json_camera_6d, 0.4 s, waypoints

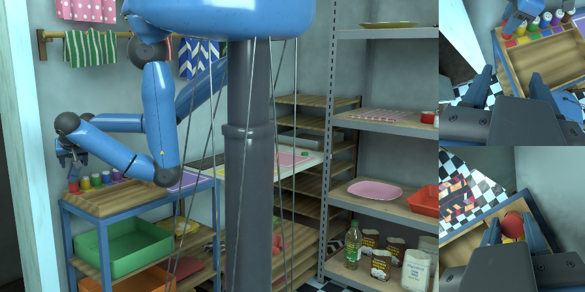R -566 123 1600, -29 95 8, -45 -21 87, 36. L -490 53 1406, -20 52 83, 95 -9 28, 60. Base. Camera 1323, -1 -97 -24
{"right": {"position": [-0.566, 0.123, 1.600], "rotation": [-0.841, -0.219, -0.494, -0.454, -0.210, 0.866], "gripper": 0.036}, "left": {"position": [-0.490, 0.053, 1.406], "rotation": [-0.221, -0.848, 0.482, 0.955, -0.087, 0.284], "gripper": 0.060}, "base": [0.000, 0.000, 0.000]}

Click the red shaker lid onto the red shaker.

{"right": {"position": [-0.566, 0.123, 1.600], "rotation": [-0.841, -0.220, -0.494, -0.454, -0.211, 0.866], "gripper": 0.048}, "left": {"position": [-0.489, 0.054, 1.406], "rotation": [-0.220, -0.848, 0.482, 0.955, -0.087, 0.284], "gripper": 0.060}, "base": [0.000, 0.000, 0.000]}
